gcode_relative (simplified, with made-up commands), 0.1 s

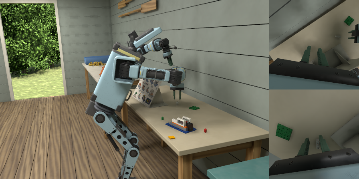R 473 14 79, 0 -1 -100, -97 26 0, 33. L 475 291 326, 31 0 -95, -47 -87 -15, 24. Base. Camera 72 -1866 615, 3 97 -23, 100 -4 -4

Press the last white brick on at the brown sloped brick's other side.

T1 G91 G1 X6.3 Y21.4 Z-8.2 A-0.2 B0.1 C-2.3 S33.4
